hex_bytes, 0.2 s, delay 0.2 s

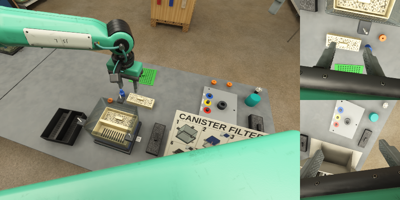R 384 170 415, 0 100 0, 98 0 19, 110. L -85 430 351, -1 100 -2, -95 0 31, 54. Base. Camera 634, 0 83 56, 100 0 0

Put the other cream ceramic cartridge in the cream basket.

7FB7FA7FC8008008000007007CBA238147FB81C81D800800800
